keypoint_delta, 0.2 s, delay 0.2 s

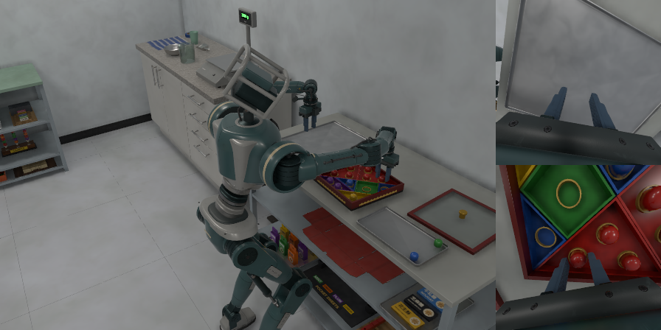R 541 1080 1638, 1 100 -1, -68 2 73, 36. L 260 986 1961, 1 100 0, 75 -1 66, 43. Base. Camera 1118, -2 52 85, 100 5 0

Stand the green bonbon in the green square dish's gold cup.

R504471486 B500500500
